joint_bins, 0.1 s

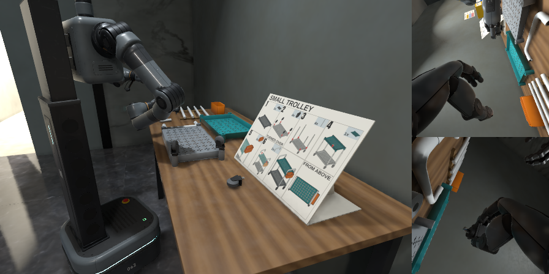R joints 20 46 -91 112 -73 -100 40, 392 -143 149, 71 -70 -8, 69 66 29, 25, tips 17 24 123, 25 60 124, 6 71 124, -14 42 57. L joints -18 76 -23 133 18 17 -34, 470 163 245, 90 -31 -31, 22 93 -28, 61, tips 17 -8 123, 27 -85 125, 6 -86 125, -13 -40 66. Torso joints 645. Base. Camera -319 -1105 413, 65 68 -35, 72 -69 0

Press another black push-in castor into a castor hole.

123 125 123 121 115 129 122 27 128 128 128 128 128 128 128 128 128 128 128 128 129 128 127 128 128 128 128 164 128 128 128 128 128 128 128 128 128 128 128 128 128 128 128 128
